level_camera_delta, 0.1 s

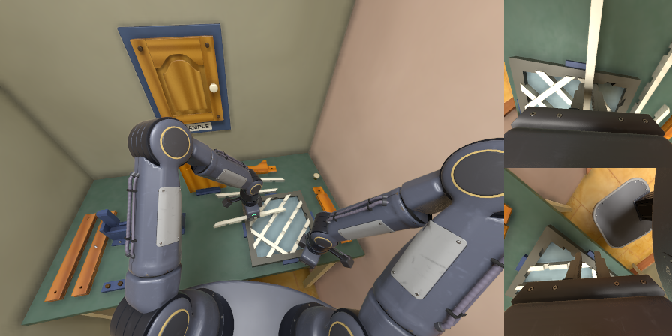R 193 688 212, 0 100 0, -57 0 -82, 23. L -7 702 375, 0 100 -2, -25 2 97, 13. Base. Camera 769, 0 74 68, 100 0 0

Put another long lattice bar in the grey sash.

R500500500 L533501506499519499487 B500500500
